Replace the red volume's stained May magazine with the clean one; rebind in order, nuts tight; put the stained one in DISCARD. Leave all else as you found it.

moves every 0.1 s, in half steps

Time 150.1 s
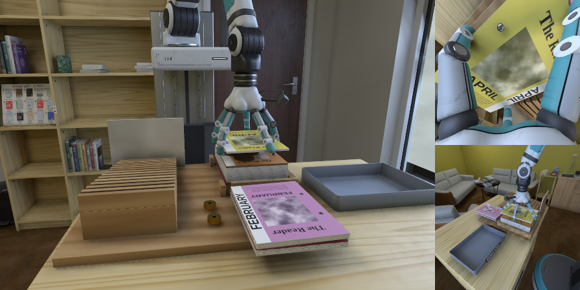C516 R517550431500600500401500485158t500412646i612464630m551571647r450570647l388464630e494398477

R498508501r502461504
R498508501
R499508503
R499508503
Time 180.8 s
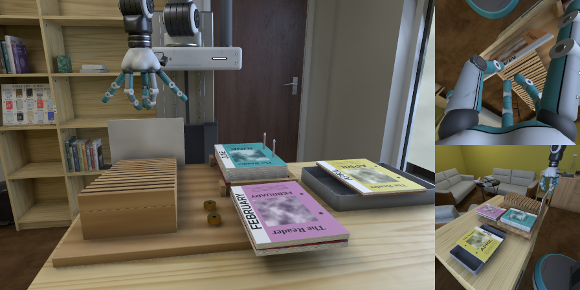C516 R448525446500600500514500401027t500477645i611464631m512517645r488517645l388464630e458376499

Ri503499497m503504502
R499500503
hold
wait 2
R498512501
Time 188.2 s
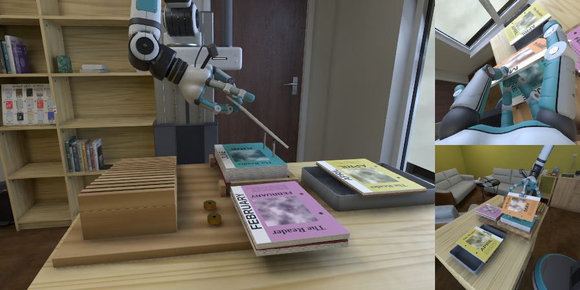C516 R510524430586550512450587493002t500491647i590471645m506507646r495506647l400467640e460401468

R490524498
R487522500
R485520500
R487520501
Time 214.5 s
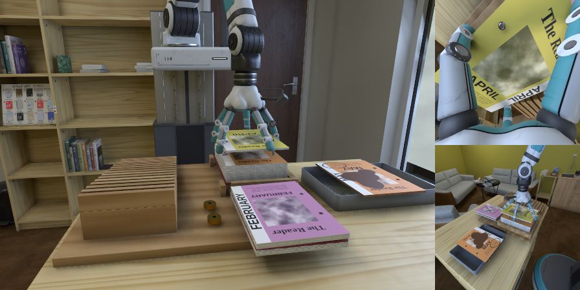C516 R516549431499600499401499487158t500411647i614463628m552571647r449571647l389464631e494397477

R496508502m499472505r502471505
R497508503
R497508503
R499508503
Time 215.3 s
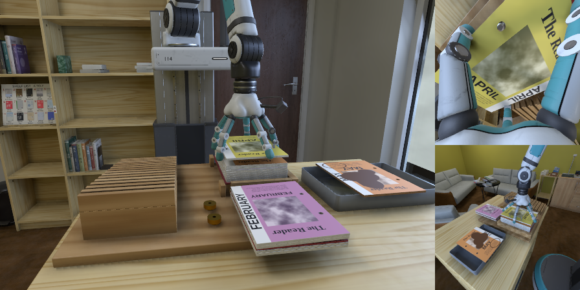C516 R516554432499600499401499487158t500411647i614463628m552571647r449571647l389464631e495400475

R499508503
R499508503
R498510501
R496508502m500473504r500471504
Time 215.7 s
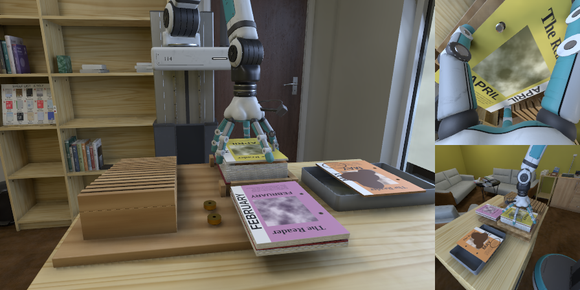C516 R516556432499600499401499487158t500411647i614463628m552571647r449571647l389464631e496402474

hold
hold
R499502503t500532506m498475504r502474505
Rt500523505m503481503r497480504l505501504
Rt500504500i496501503m508499498r491498499l502501502
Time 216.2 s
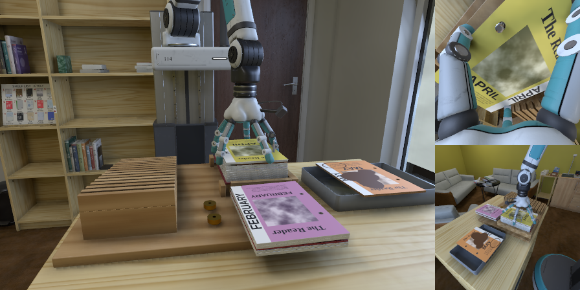C516 R516556432499600499401499487158t500411646i614463628m552571647r448572647l389464631e496402474

Rt500485492i498500502m514516489r485515489l500500499
Rt500478486i499500501m513519487r484523483l499499498
Rt500478486m512521484
Rt500485488i499500500r494513489
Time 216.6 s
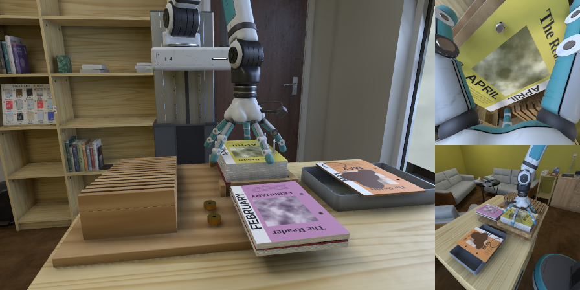C516 R516557432499600499401499487158t500391634i613463628m565588635r433591633l388464629e496403474

Rt500492493r497505495l499500499
Rt500496496
hold
R496486502
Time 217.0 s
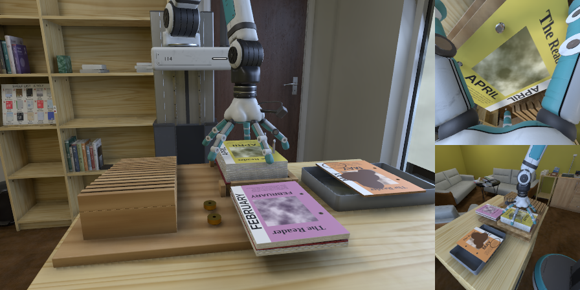C516 R516556432499600499401499487158t500383627i612464629m569594630r430596628l389464629e496403474

R496462502
R500442491
R504430470
R508440439
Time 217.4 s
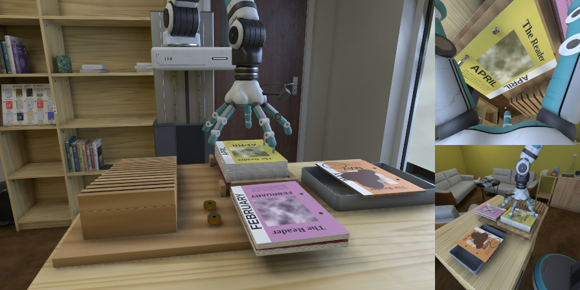C516 R517544427500600499401499487158t500383627i612464629m569594630r430596628l389464629e493396478

R510468407501500502500
R513492389
R515500383
R516498385
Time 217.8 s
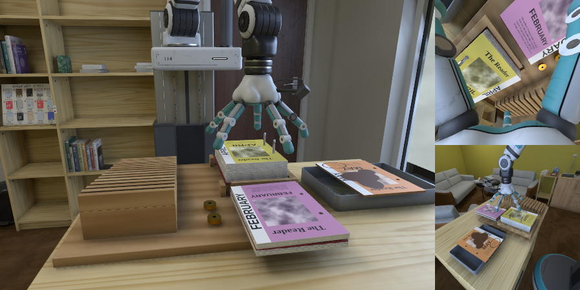C516 R521542402498600500401498487158t500383627i612464629m569594630r430596628l389464629e493405470

R515496388
R514498390
R514500397498498501500
R512506406
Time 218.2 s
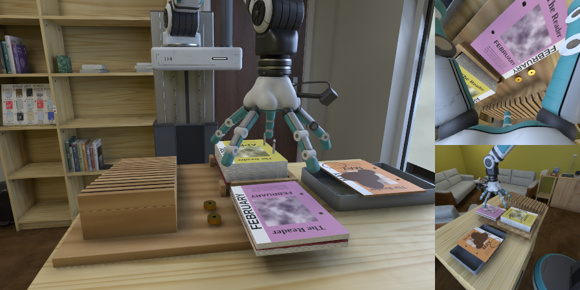C516 R524542379498600500401498486158t500383627i612464629m569594630r430596628l389464629e494422461

R510526425
R505550449
R502558475
R499550494
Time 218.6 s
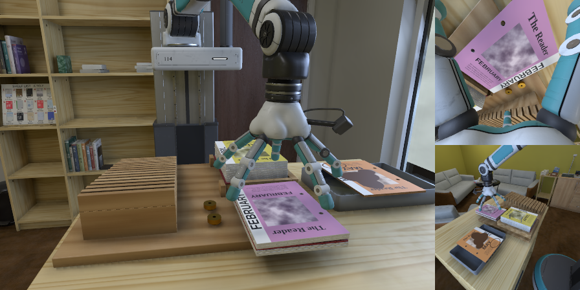C516 R526552369498600500401498486158t500383627i612464629m569594630r430596628l389464629e495442455

R500528500
hold
hold
hold
hold
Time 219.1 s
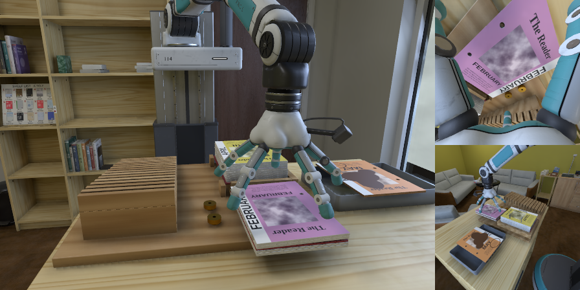C516 R526556369498600499401498486158t500383627i612464629m569594630r430596628l389464629e496445454

R497514503
R499530503501500497500
R498538501
R497534499
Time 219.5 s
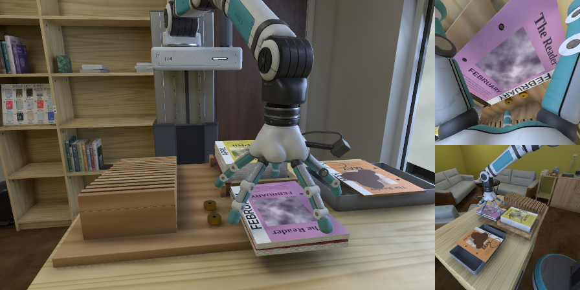C516 R526562369499600500401499486158t500383627i612464629m569594630r430596628l389464629e495450454

R498530501499500498500
R497522503
R497512503
hold
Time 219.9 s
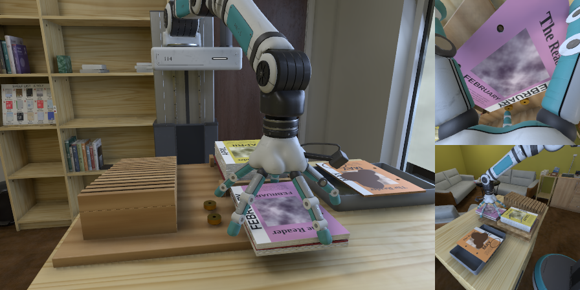C516 R526566369500600500401500486158t500383627i612464629m569594630r430596628l387464629e495455454

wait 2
Rt500501501m500501500r501499501
Rt500507506m496495505r505493506
Rt500516513i499500501m490487512r511485513l501500501
Rt500520516i497501504m488484513r511485513l504501504
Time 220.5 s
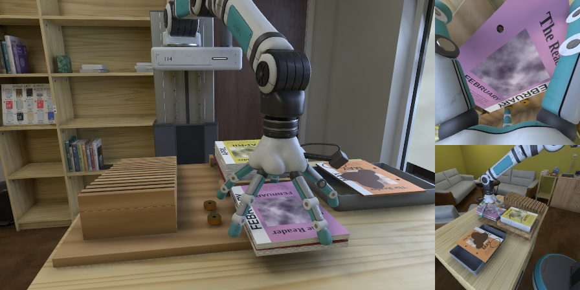C516 R526566369500600500401500486158t500390633i613464628m566590634r435590634l387464628e495455454

Rt500518512i502499498m489485511r510486510l498499498
Rt500514508i501500500m491488508r508488508l499499499
Rt500507503r506492505
Rt500501501l502500502
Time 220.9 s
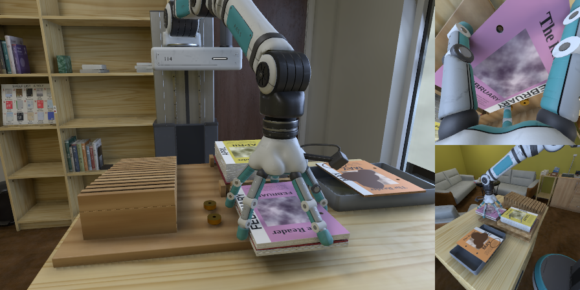C516 R526567369500600500401500486158t500408646i615463628m555575645r445575645l385463627e495455454

Rt500501500
Rt500503502i499500501m498497502r502497502l503500503
R497500503t500505502i498500501r502496502l501500501
Rt500505502m497496502l502500503
Rt500506502i498500502m497495502r503495502
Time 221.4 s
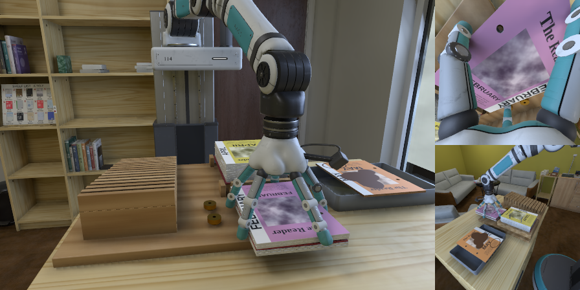C516 R526567369499600500401499486158t500407645i614463628m554575646r446575646l385463627e495455454

Rt500508503i498500502m495493503r504493503l503501503
Rt500517505i496501503m491487505r509487505l505502504
R497502503t500527507i494502505m486481507r513480507l507502507
Rt500530507i494502505m485478507r515477507l509503508
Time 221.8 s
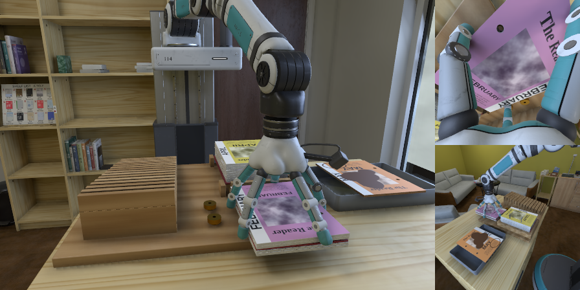C516 R526567369500600500401500486158t500411646i613464628m552573646r449573647l386463629e495455454

Rt500528506m486478506l509503508
Ri494502505m489478506r512477506l507502506
Rr511477506
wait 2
R497500503m491478506r509477506l506501505
R497498503
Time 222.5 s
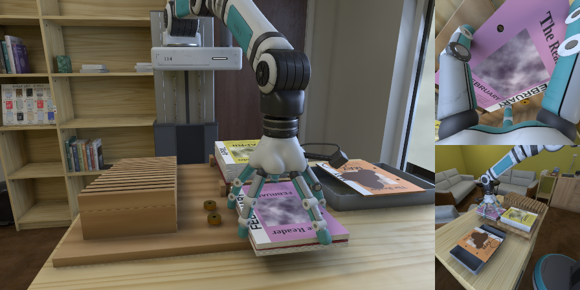C516 R526566369500600500401500486158t500412647i612464629m549572647r450573647l387464629e495455454

R497492503
R497486503i494501505m492477506r508476506
R499482503
R498478501
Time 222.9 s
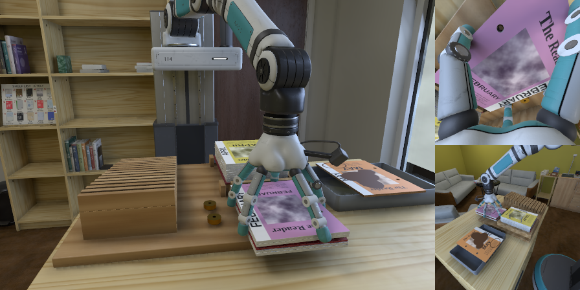C516 R526565369499600500401499486158t500412647i612464629m549572647r450572647l387464629e495453454

hold
Rm493477505r507476505
R497494503
hold
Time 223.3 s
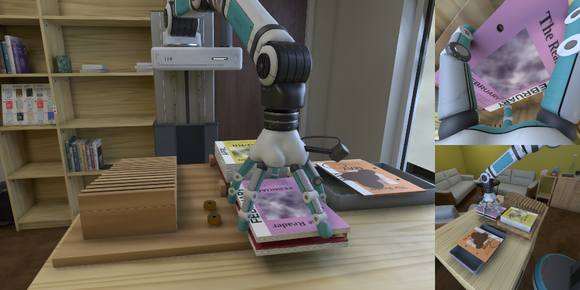C516 R526563369499600500401499486158t500411647i612464629m549572647r450572647l387464629e495451454

Rm495477505r506476505
hold
hold
R499498503
hold
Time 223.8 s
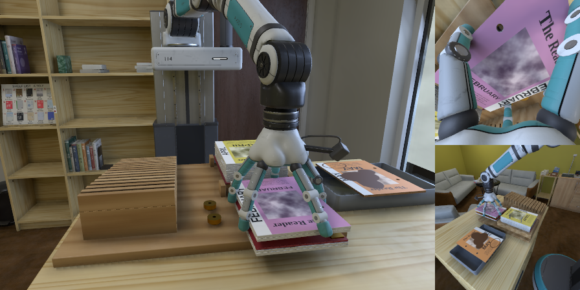C516 R526563369499600500401499486158t500411646i612464629m550571647r450571647l387464629e495451454

hold
Rm496477505r505476505
R497496503
hold
R497488503t500544505m489466505r512465505
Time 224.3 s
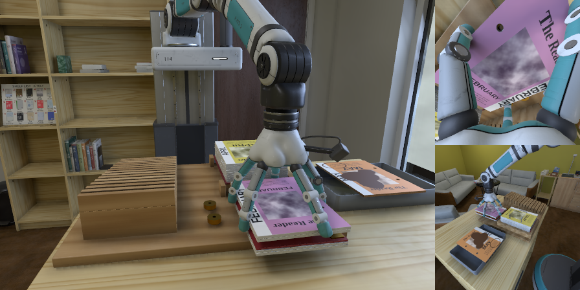C516 R526563369499600500401499486158t500411646i612464629m550571647r450571647l387464629e495451454

R496476502t500554503m483459505r517457505
R498460501t500555502m483458504r517457504
R499442503t500553502
R497426508m485458504r516456504
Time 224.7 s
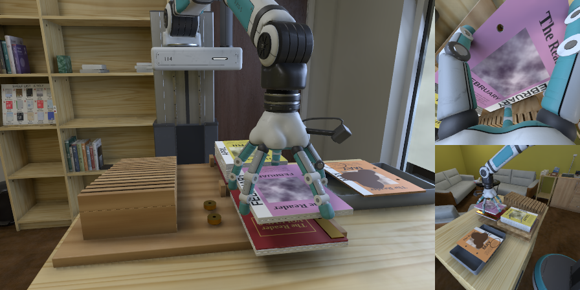C516 R526554369499600500401499486157t500412647i612464629m548571648r451571647l387464629e495445454

R495418513
R493430532
R489454562m487458504r514456504
R485474588
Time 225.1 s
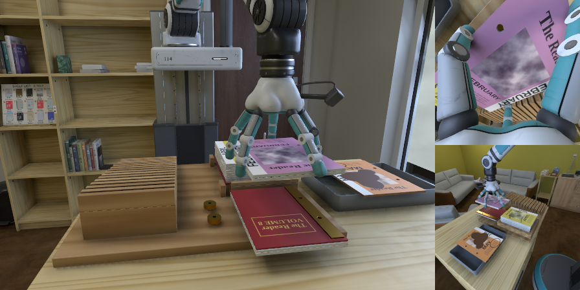C516 R524542379500600499401499486157t500412646i612464629m548570648r451571647l387464629e494426459

R484486600
R482494605t500554503m488458504r513456504
R481498608
R483498607502500499500
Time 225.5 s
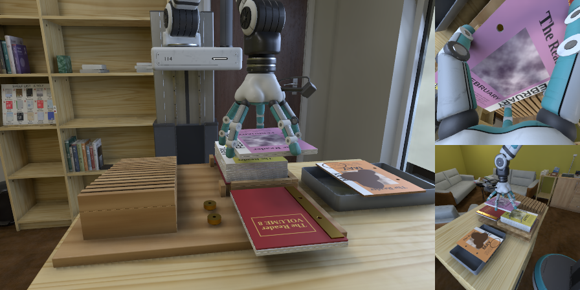C516 R521541399500600499401500486157t500412646i612464629m549570648r451571647l387464629e493408468

R483496607m489458504r512456504
R483496607
R482498605m490458504
R483502593
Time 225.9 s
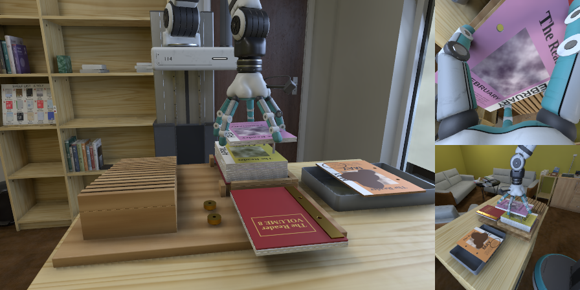C516 R518541424500600499401500486157t500412646i612464629m549570648r451571647l387464629e492396478

R488512565m491458504r511456504
R492518536
R496512515
Rm492458504r510456504
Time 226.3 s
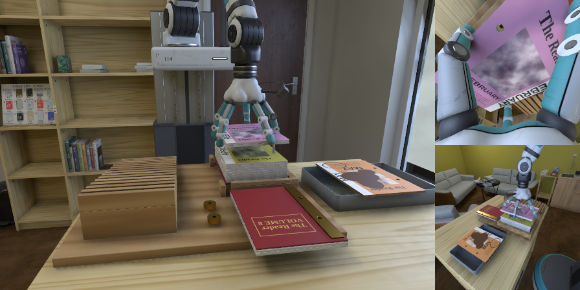C516 R516545431500600500401500486157t500412646i612464629m549570648r451571647l387464629e493395479

hold
hold
Rm493459504r509456504
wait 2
Rm494459504r508456504
R498500505501500502500
R498502505
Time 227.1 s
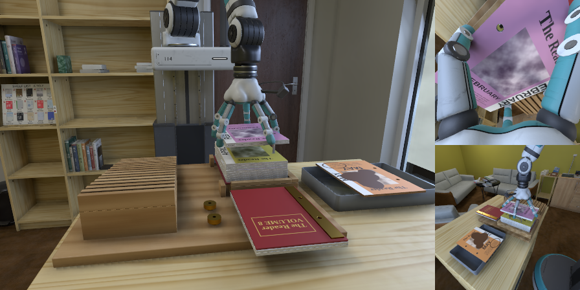C516 R516545431499600500401499486158t500412646i612464629m549570648r451571647l387464629e493395479

R497502503
R497502503t500555502m495459503r507456503
R497502503
R498502501
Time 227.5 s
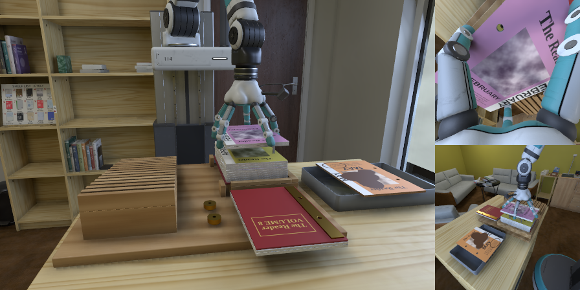C516 R516546432499600500401499486158t500412646i612464629m550570647r450571647l387464629e493395479

R497504499
R497506499
R498508501m496459503r506456503
R498512501
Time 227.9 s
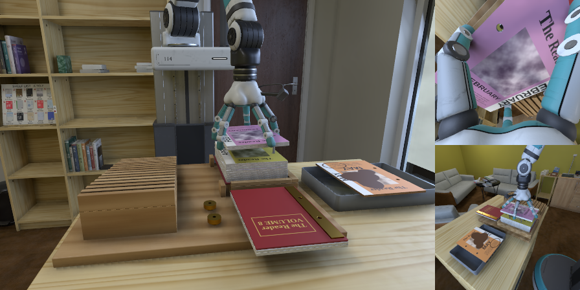C516 R516546431501600500401501485157t500412646i612464629m550570647r450570647l387464629e493396478

R498516501500502504500
R499496503501500502500
R499486503499500503500
Rm497460503r505456503
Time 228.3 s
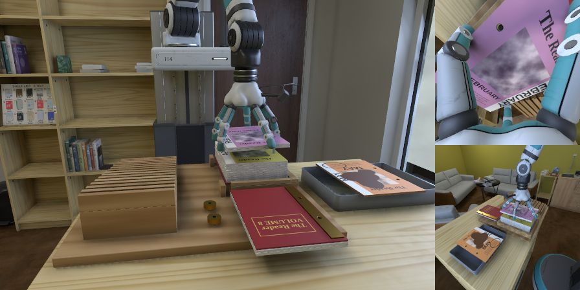C516 R517546431500600501401500486157t500412646i612463629m550570647r450570647l387463629e493396478

hold
R498496501
hold
R498496501501500502500
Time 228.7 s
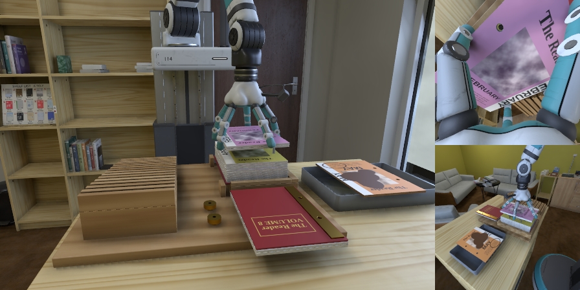C516 R517546431499600500401499486157t500412646i612463629m550570647r450570647l387463629e494396478

R497492503t500556502m498460503r504456503
R497490503
R496490506
R497494508501500502500
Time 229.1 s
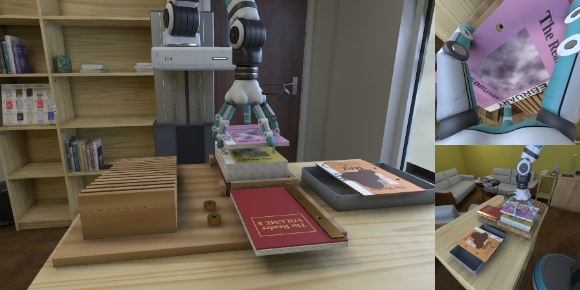C516 R516545432498600501401498486157t500412646i612463629m550570647r450570647l387463629e494395479

R498496505
Rr503456503
R496496502
hold
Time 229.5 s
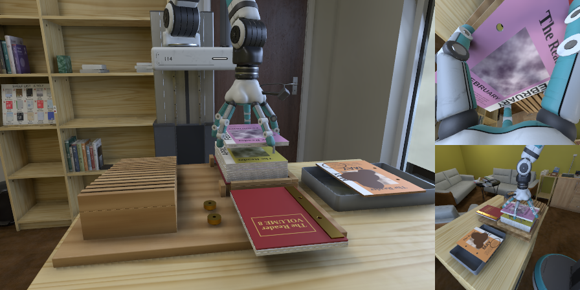C516 R516545432497600501401497486158t500411646i612463629m550570647r450570647l387463629e494395479

hold
Rm499460503r502456503
hold
R498498501
R498500501
R499502503
R497502503
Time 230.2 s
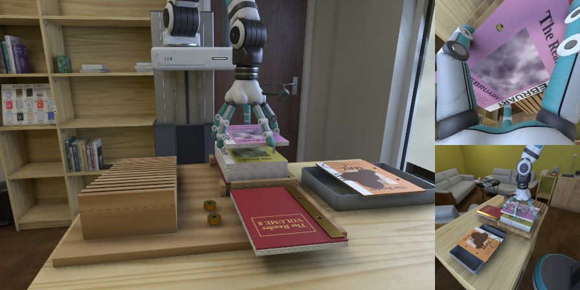C516 R516545432498600501401498486158t500411646i612463629m550570647r449570647l387463629e494395479

R496504502
R497504499t500557502m500460503r502457503
R497504499
R497508499
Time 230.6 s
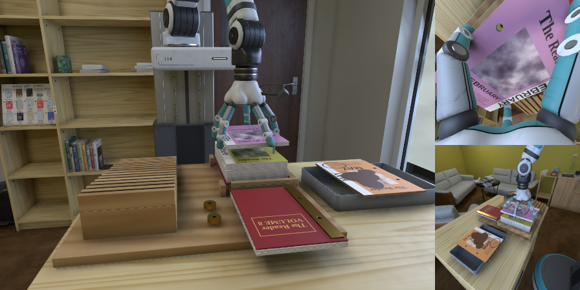C516 R516546432499600501401499486158t500411646i612463629m550570647r449570647l387463629e494396479

R497510499
R498514501
R498496501500500500500
R498496501500500504500t500553503m473462504r528462504
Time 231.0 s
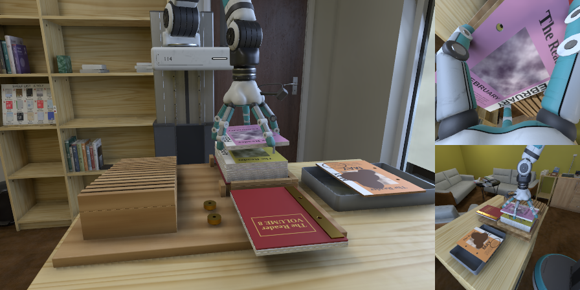C516 R516546431501600501401501486158t500411646i612463629m550570647r449570647l387463629e493396478

R498498501
hold
Rm481459504r519458504
Rm486459503r515457503l506501505
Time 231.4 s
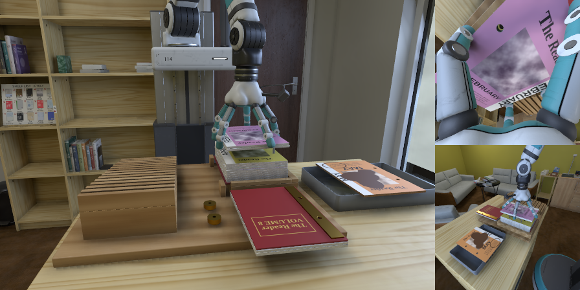C516 R516546431498600501401498486152t500412646i612464629m542570648r457571648l387464629e494396479

Rm488458503r514457503
R499492498m489458503r513456503
R499490498498502501500
R497492499m490458503r511456503
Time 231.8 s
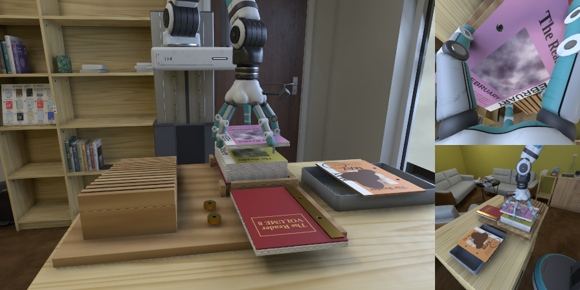C516 R516545431498600500401498487152t500412646i612464629m543570649r456570648l387464629e494396479

R498496501500500500500t500553503m492458503r510456503
R498496501
Rm494458503r508456503
hold
R496500502m496458503r506456503
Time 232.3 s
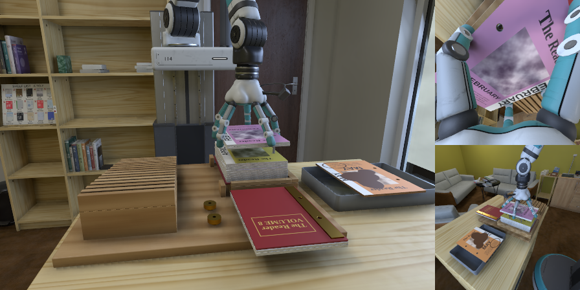C516 R516545431498600500401498486153t500411646i612463629m543569649r455570648l388464629e494396479

R496502502
R498504501m497458503r504456503
R499506503m498458502
R497508503m499458502r503456502
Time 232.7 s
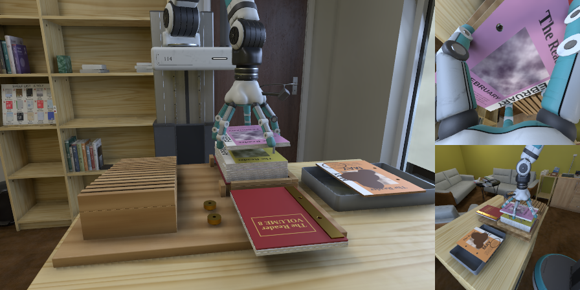C516 R517546431499600500401499486153t500411646i612463629m544569649r455570648l387464629e494396478

R497512503
R497516503m501458502r501456502
R498496501501500502500
R499494503500500504500m478462503r523462503
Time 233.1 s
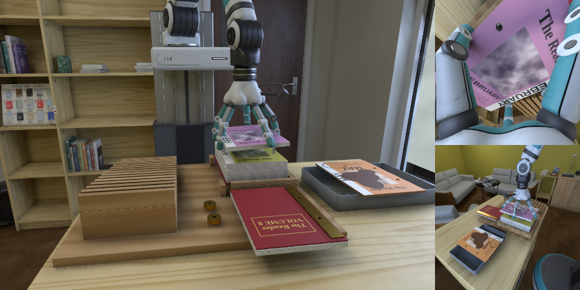C516 R516546431501600501401501486153t500411646i612463629m545569649r454570648l387464629e493396478

hold
hold
Rm482460503r519459503
hold
R496498502m484459503r517458503
